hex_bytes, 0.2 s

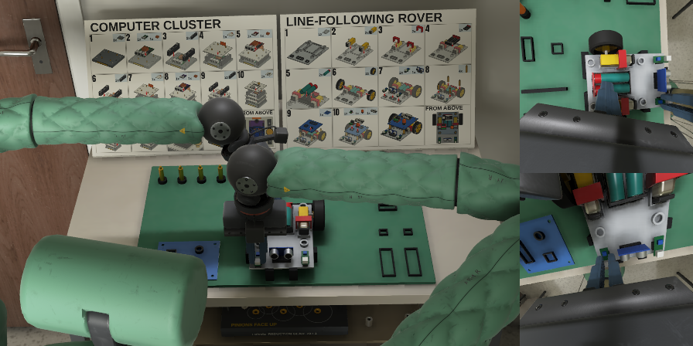R -55 1133 1136, 0 100 2, 100 0 -1, 9. L -19 1117 1262, 45 88 -13, -28 0 -96, 0. Camera 1190, -3 64 77, 100 4 0

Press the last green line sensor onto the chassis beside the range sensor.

800800800800800800FFF800800800800800800FF8
